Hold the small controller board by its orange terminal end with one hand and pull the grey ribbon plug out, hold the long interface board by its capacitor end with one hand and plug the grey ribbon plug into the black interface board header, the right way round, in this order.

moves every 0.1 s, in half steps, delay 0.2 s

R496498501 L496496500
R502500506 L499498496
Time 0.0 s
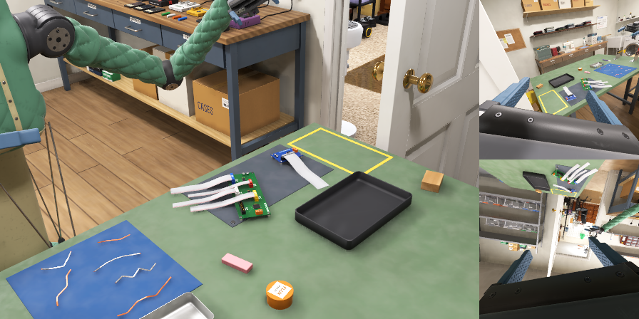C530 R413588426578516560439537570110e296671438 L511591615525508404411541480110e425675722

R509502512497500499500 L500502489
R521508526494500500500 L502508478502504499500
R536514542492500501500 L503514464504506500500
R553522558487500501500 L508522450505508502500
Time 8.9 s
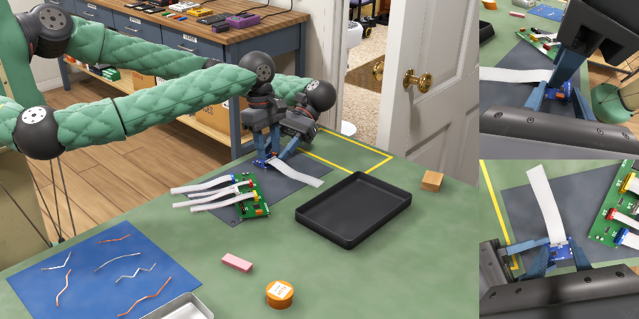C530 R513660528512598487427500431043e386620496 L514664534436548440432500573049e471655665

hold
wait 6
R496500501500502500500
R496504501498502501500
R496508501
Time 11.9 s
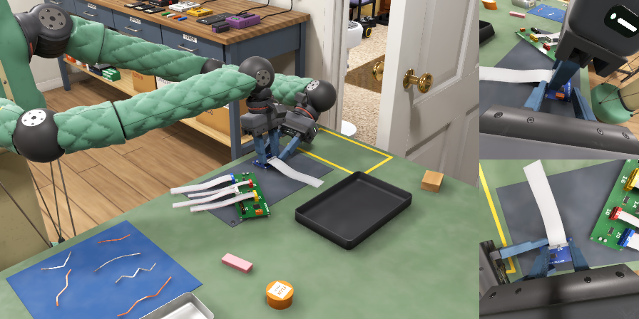C530 R513663528513598487427500431037e386622496 L514664534436548440432500573049e471655665

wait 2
R497504499498500505500 L496510501
R497500499495500509500 L496512501
R498498501493500509500
R498498501490500508500 L496514501503500497500
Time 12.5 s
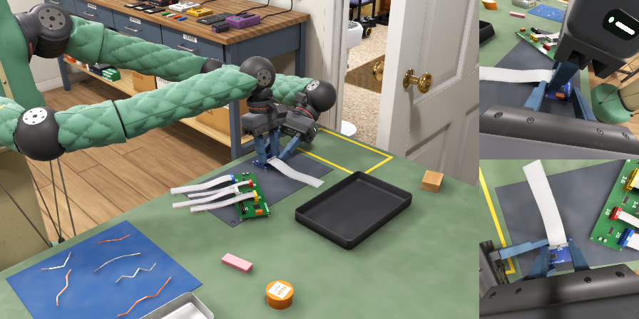C530 R513663528510598485427497431037e387621498 L514664534436547440432500573049e471656665

R498498501490500508500
R498498501492500507500
R497500499494500507500
R496500500
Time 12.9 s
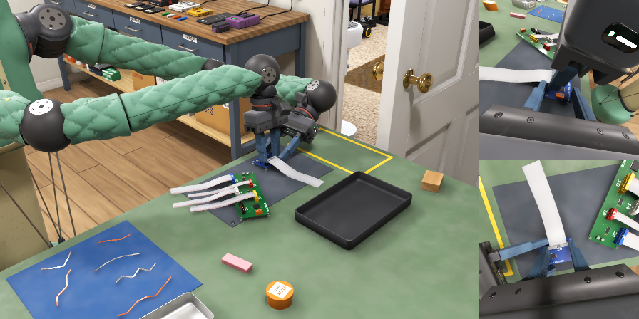C530 R513663529505598480428490432037e389618502 L514664534436547439431501573049e471656665

hold
hold
R497500497498502501490 L496512501
R495500493498502501471
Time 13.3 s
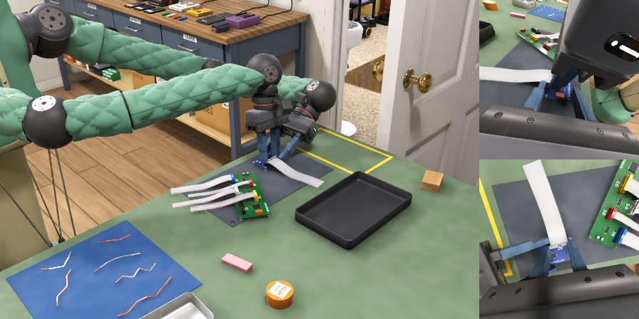C530 R513663529504598479428488431029e389617504 L514664534436547439431501573049e471656665

hold
R493498492500502500500 L498496501500500500500
R488498485 L498496501
hold
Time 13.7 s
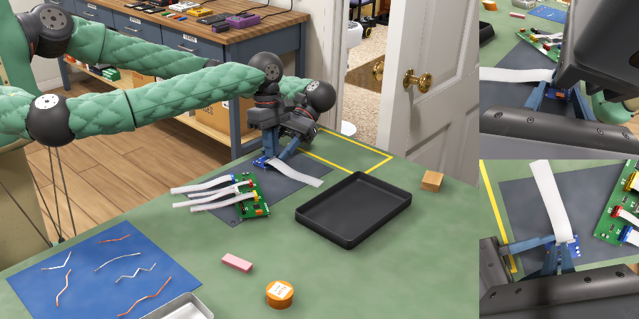C530 R514662530505598480428490431000e389617503 L514664534436547439432501573049e471656665

hold
hold
R496494500 L498498505
R496490500499500503540 L498502505
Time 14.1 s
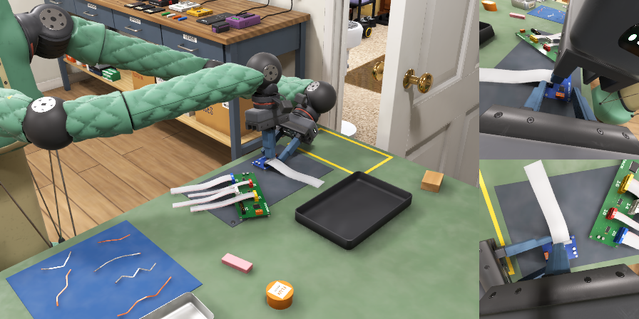C530 R513662529505598480428490432000e389617502 L514664533436547440432501573049e471656665

R493490499503500503500 L499504503
R493494499512500502540 L499506503
R493498494519502503531
R494500491524502506500 L498508501
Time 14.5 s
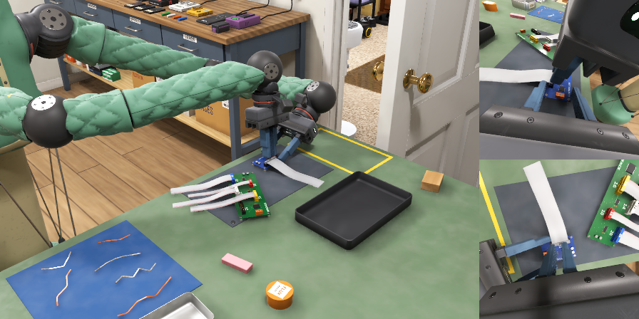C530 R513661529503598483428491431033e389617502 L514664533436547439432501573049e471656665

R493498494522502506500
R494498496517502504500
L499506503
hold
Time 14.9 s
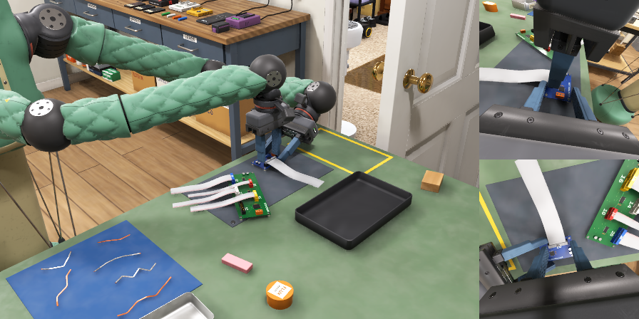C530 R512661528499600498427498432043e388618502 L514664533436546439432501573049e471656665

R496496501
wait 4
R498500501502500499500
R499504503504498499500
R499506503
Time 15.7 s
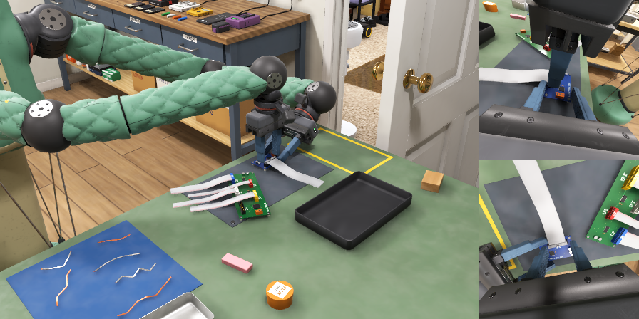C530 R512661527499600499427498432043e388619501 L514664534436546439432501573049e471656665

R499504503
R496502501
hold
hold
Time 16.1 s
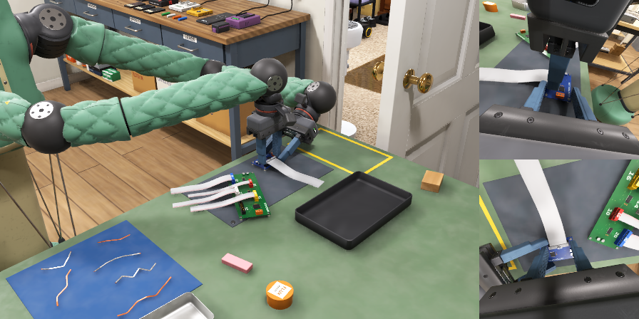C530 R513663528500600500427500431043e388620502 L514664534436546439432501573049e471656665

hold
R496496501500500500460
R496496501500500500460
R496496501499500498460
R498496501499500498490
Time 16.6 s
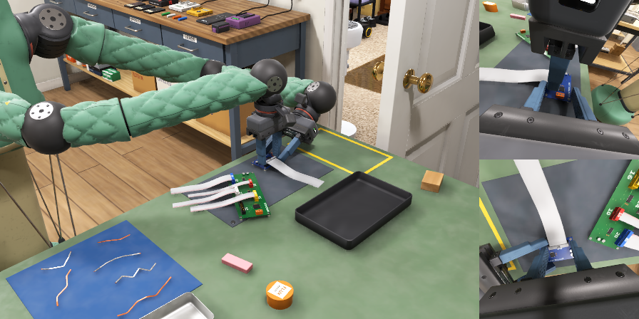C530 R512663528500600500427500431043e388620502 L514664534436546439432501573049e471656665

R498496501502500499490
R498496501502500499490
hold
hold
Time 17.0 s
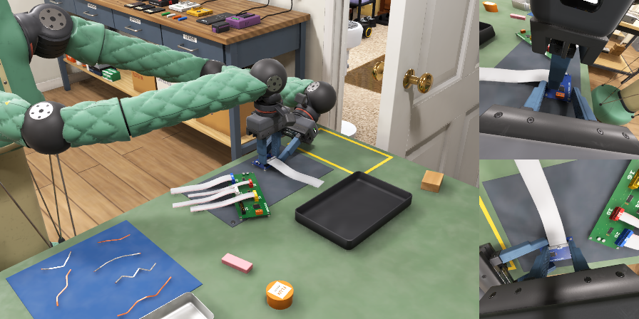C530 R512663528500600500427500431037e388620502 L514664534436546439432501573049e471656665

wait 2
R496498500501500497500 L499508503
R495498498503500497500 L499510503
R492500497505500496500
R491500495505500496500
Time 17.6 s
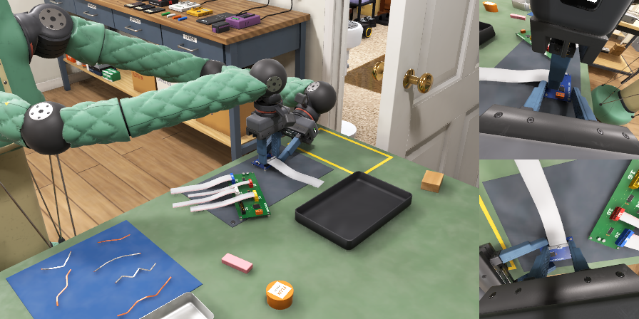C530 R512663528501600500427501431037e388620501 L514664534436546439432501573049e471656665

R491500495505500496500
R492500497505502496500 L500510504
R492500497505502496500
R492500497505502496500
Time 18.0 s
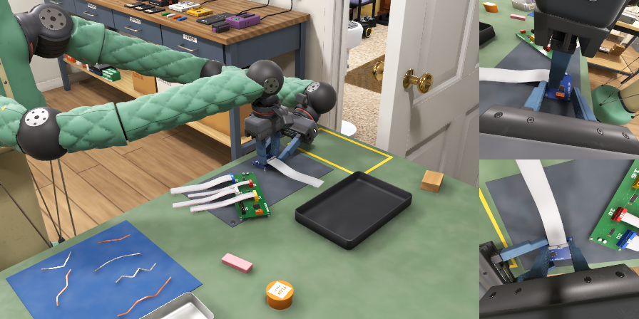C530 R512663528504600504428506431037e387622498 L514664534435546439432501573049e471656665

hold
hold
hold
hold
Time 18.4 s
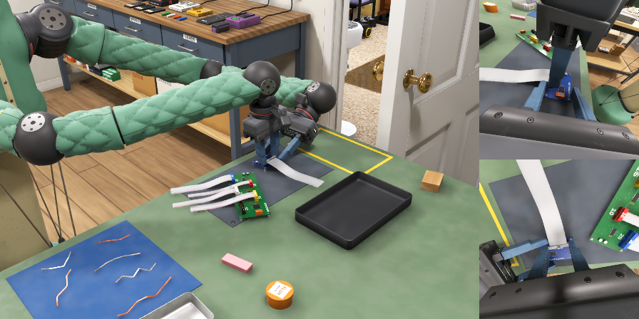C530 R512663528507600506428509432037e385623496 L514664534435546439432501573049e471656665

hold
R493500494504500499500
R493498494505500496500
R493498494505500496500 L499510503
R493498494505500496500
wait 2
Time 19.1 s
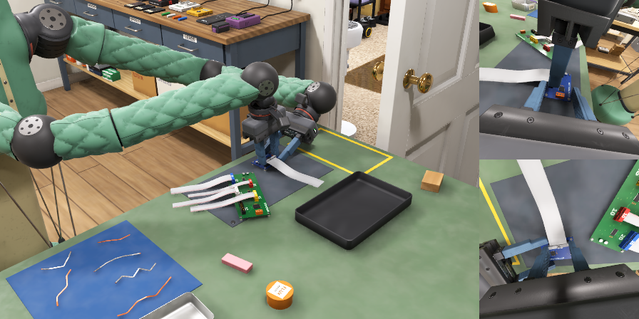C530 R512663528510599509428513432037e384625493 L514664534435546439432501573049e471656665

L500510504
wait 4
R493500492
R492500490502502499500
hold
R490500491501502497500
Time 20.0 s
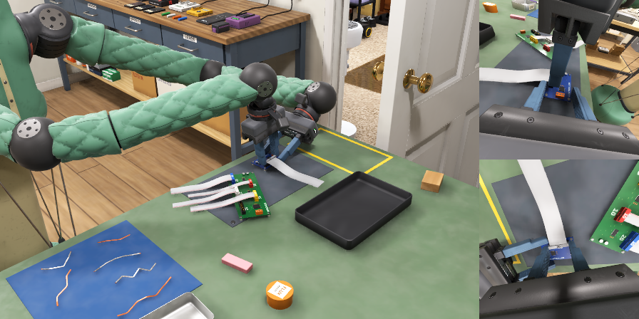C530 R512663528511599510428515432037e383625493 L514664534435546439432501573049e471656665

R490500491501500497500 L500510504
R490498491502500499500
hold
hold
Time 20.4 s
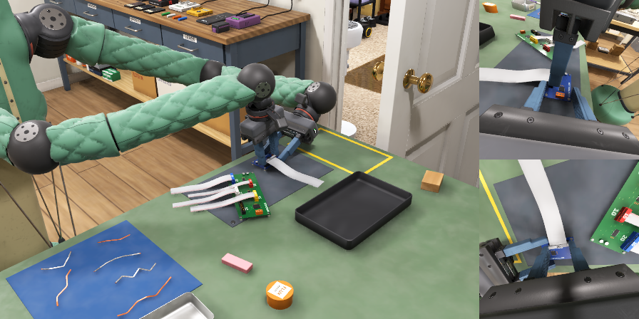C530 R512662528513599511429517432037e383626491 L514664534435546439432501573049e471656665

R492500490
hold
hold
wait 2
R493500494497502503500 L499510503
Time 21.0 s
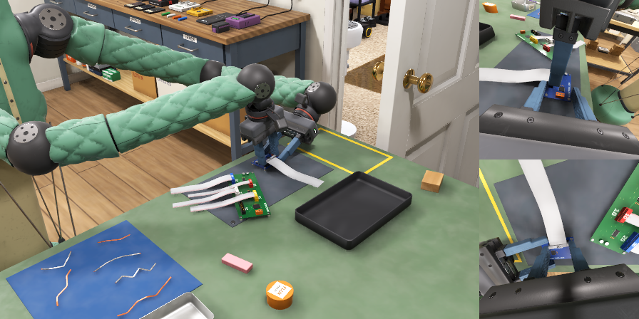C530 R512662528513598512429518432037e382627491 L514664534435546439432501573049e471656665

R497500497495502504500 L496510501
R499500498492502507500
R500502500491502510500 L496510500
R500502500491500510500
R500504500490500508500
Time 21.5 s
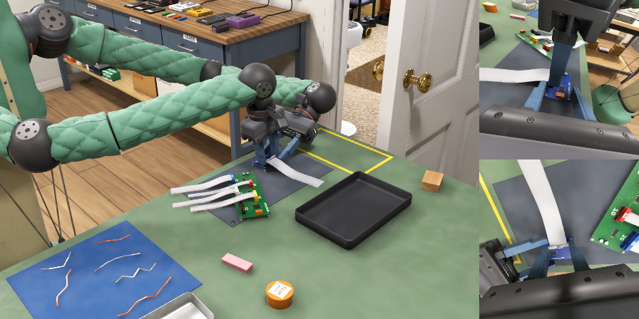C530 R512663528509599509427513432037e385624495 L514664534435546439432501573049e471656665

R500504500490500508500
R500504500492502507500
R500506500494502507500
R497506499495500504500
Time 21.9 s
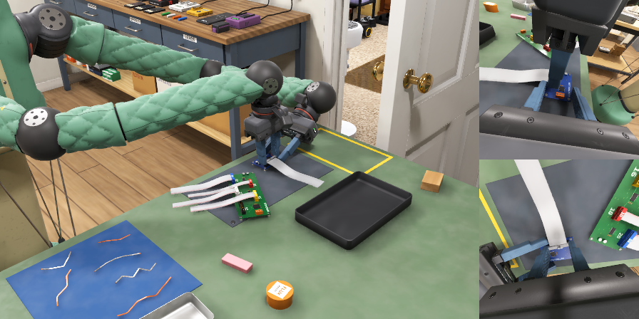C530 R512663528503600503427504432037e387621500 L514664534436546439431501573049e471656665

hold
R497506499498500501500
hold
hold
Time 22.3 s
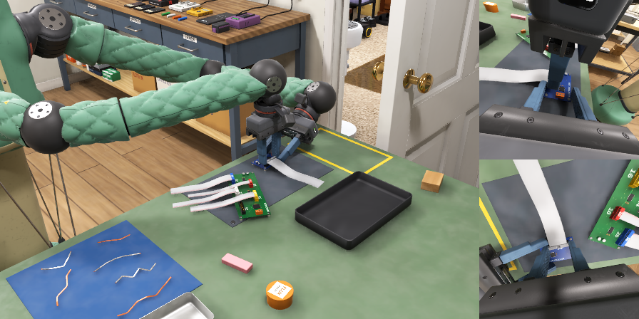C530 R512663528500600501427501432037e388620502 L514664534436546439431501573049e471656665

R498506501
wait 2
R499508503498500501500
R500512504 L496512500
R500514506497500503500
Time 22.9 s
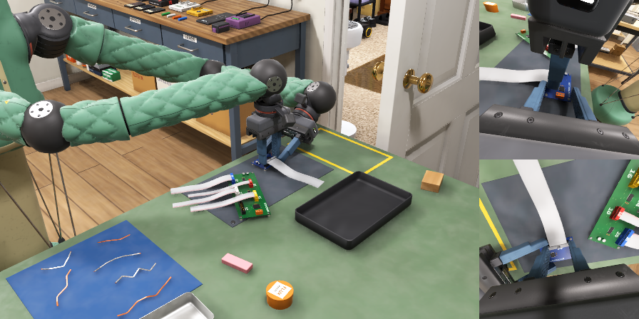C530 R512663528500600500427500432037e389619502 L514664534436546439431501573049e471656665

R500514506496500506500e519486548
R500514511496500506500e517454538
R500514506495500504500e517434532
R499514503497500503500e512456530 L495512498
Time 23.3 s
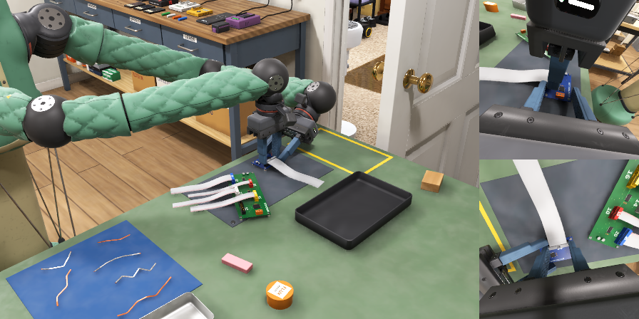C530 R512663528498600498426497432037e389617504 L514664534436546439431501573049e471656665

R498514501e513500532
hold
R498514501499502503500
hold
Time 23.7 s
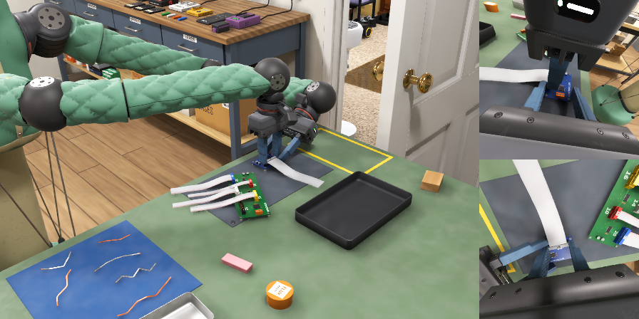C530 R512663528496600497427495432037e390608504 L514664534436546439431501573049e471656665

L496512500
R498514501496500501500
hold
hold
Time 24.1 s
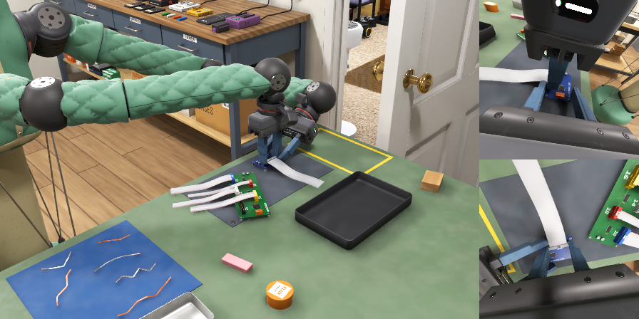C530 R512663528496600496426495432037e390608504 L514664534436546439431501573049e471656665

R497506499498500501500 L496504501
R494500496500500500500 L497498503
R490498496 L493496505
R483494496 L488494507
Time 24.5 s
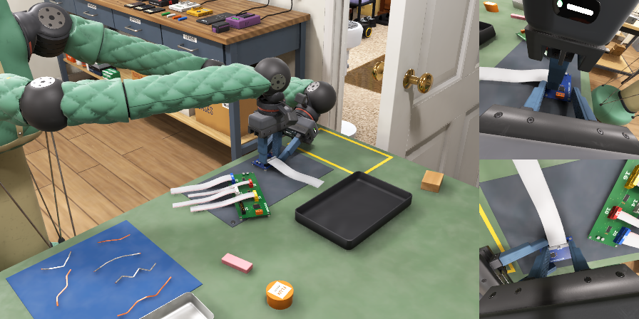C530 R513663528496600497426495432037e390608504 L514664534436546439431501573049e471656665

R471494498 L476492510
R462494498 L465492510
R463496500 L467494509
R471500498 L474498506
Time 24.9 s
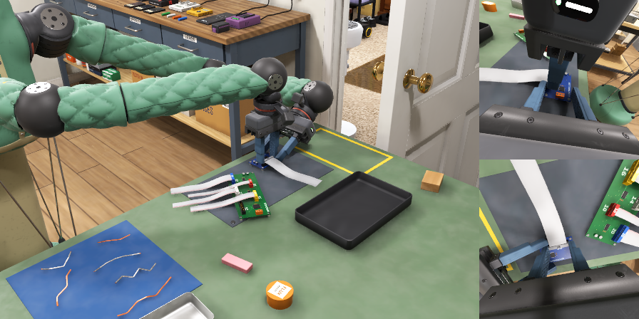C530 R509663529497600497427496432037e387608496 L511664534436547439431501572049e470656669

R485508500 L486506503
R496512500 L494510500
R499510503497500503500 L496510500
R499512503495500504500
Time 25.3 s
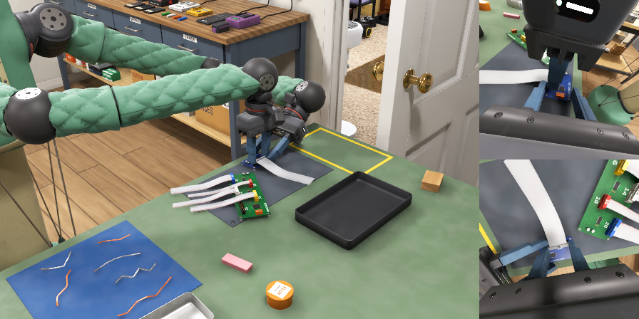C530 R506663529497600497426495432037e385608493 L507664535436547439431501573049e469656670

R497512503495500504500 L496512500
R497512503496500506500
R497512503495500509500 L495512498
R497512503493500509500
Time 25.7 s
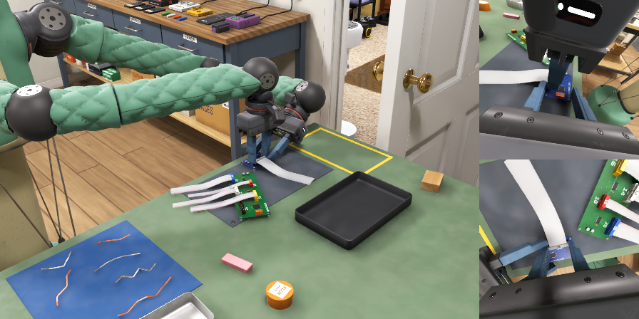C530 R506663529496600495426494433037e386608495 L507664535436547439431501573049e469656670

hold
hold
hold
hold
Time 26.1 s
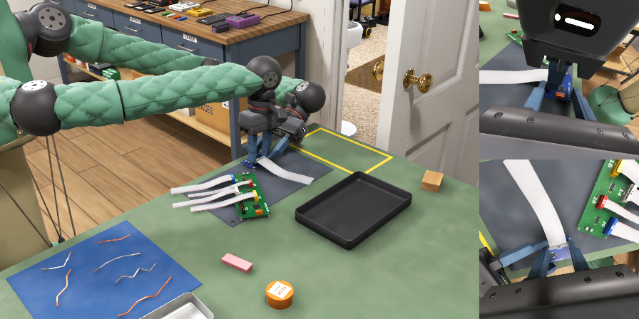C530 R506663529492599492426489433037e388607498 L507664535436546439431501573049e469656670

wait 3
R500514504 L493512499
R500516506
hold
R501516508495500504500
R502516506494500507500 L492512497
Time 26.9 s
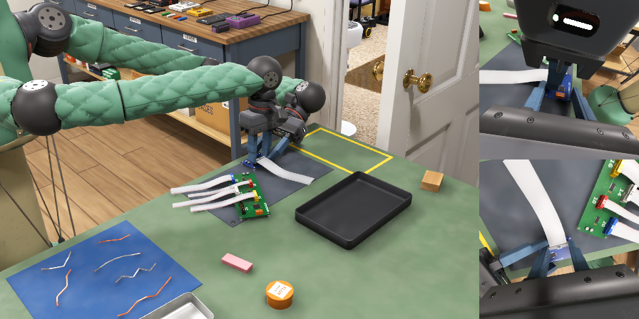C530 R506663529492599492427488433037e388607499 L507664535436546439431501573049e469656670

R501516508494500507500
L492512497
R500518506
hold
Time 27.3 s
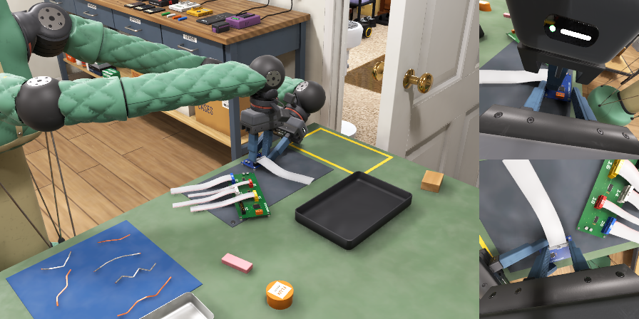C530 R506663529488599488427484434037e390606503 L507664535436546439431501572049e469656670

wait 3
R500518506
hold
hold
R500518506497500503500
Re514526540
R498518505497500503500
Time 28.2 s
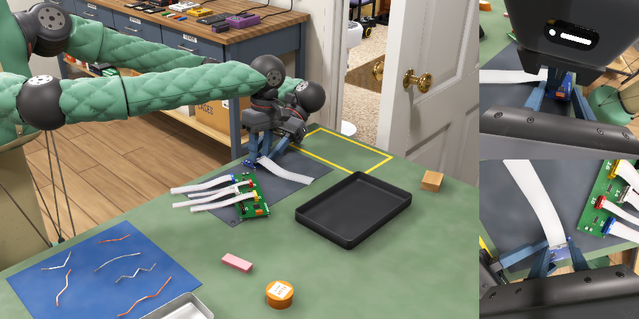C530 R506663529488599488427484433037e390606504 L507664535436547439431501572049e469656670

hold
hold
hold
hold
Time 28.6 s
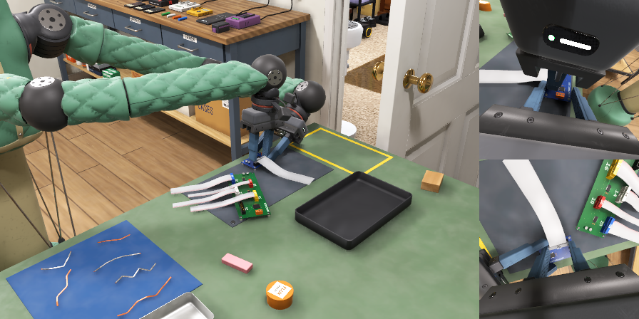C530 R506663529487598487427482434037e390607504 L507664535436547439431501572049e470657670

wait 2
R496510500501500502500 L493512499
R495502493502500499500 L494512500
R493496488503500497500 L496512501
R491490484502500495500
R491488484504502494500 L497512503
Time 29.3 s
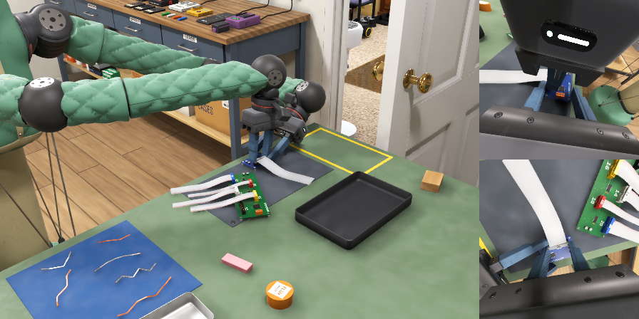C530 R506663529488599489427483433037e389608502 L507664535436546438431501572049e469657670

R492488486506502493500
R490490487505502491500 L498512505
R490490487505502491500
R490492487505502491500
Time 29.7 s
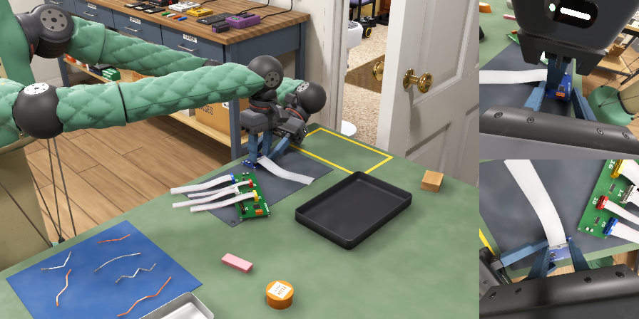C530 R506662529493600495427491433037e386609495 L507664535435545439432501573049e469657670

R490494487504502494500
R490500487499502498490 L497512503
R490506487497502503468
hold
